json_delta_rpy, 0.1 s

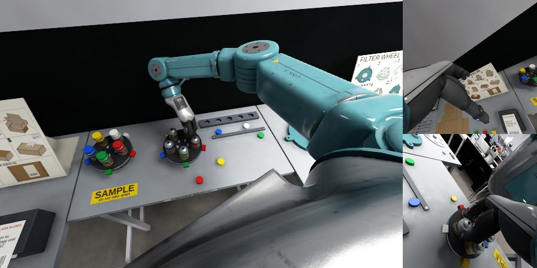R 449 -184 120, -1 1 -100, -100 -1 1, 34, tips 15 22 124, 24 71 125, 6 71 125. L 446 351 528, 0 0 -100, -100 0 0, 96, tips 15 12 123, 21 -106 124, 4 -106 125. Base. Head -31 54. Camera 105 -38 588, 51 -31 -81, -52 -85 0

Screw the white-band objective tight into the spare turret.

{"right": {"position": {"x": 0.2, "y": -0.6, "z": -0.5}, "rotation": {"roll": -0.1, "pitch": -0.1, "yaw": 1.7}, "grip": 0.28, "thumb": {"thumb_x": 0.1, "thumb_y": -1.0, "thumb_z": 0.0}, "index": {"index_x": 0.0, "index_y": -2.2, "index_z": 0.0}, "middle": {"middle_x": 0.0, "middle_y": -2.2, "middle_z": 0.1}}}
